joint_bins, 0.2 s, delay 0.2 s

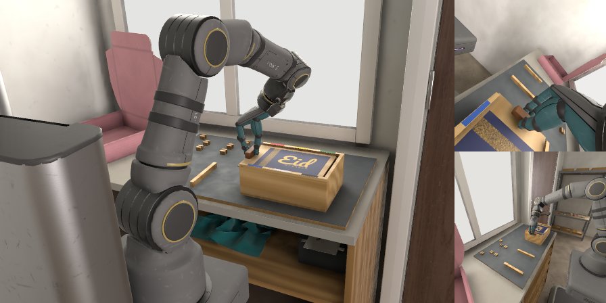R joints 16 18 5 98 34 73 -111, 451 14 96, -1 -4 -100, 6 100 -4, 9, tips 11 27 106, 18 49 107, 3 49 108. Torso joints 472. Base. Camera -398 -376 500, 81 43 -40, 45 -89 -6

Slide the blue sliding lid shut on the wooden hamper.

128 128 128 127 128 129 128 0 128 120 130 128 129 129 128 131 129 128 128 128 128
